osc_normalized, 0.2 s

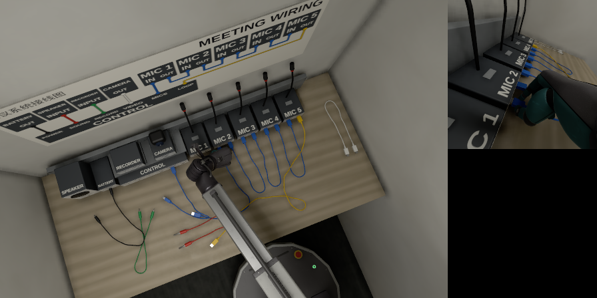R 841 19 33, 32 -4 -95, -15 -99 -1, 0, tips 14 35 121, 16 61 122, 7 32 77, -8 29 71, -17 29 63. Base. Camera 611 104 1404, 17 -7 -98, -42 -91 0

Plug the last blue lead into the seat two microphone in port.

[0.025, -0.002, -0.001, 0.011, -0.006, -0.034, 1.00, 0.000, 0.000, 0.000, 0.000, 0.000, 0.000, 0.000, 0.000, 0.000, 0.000, 0.000, 0.000, 0.000, 0.000, 0.000, -0.002, 0.000, 0.000]
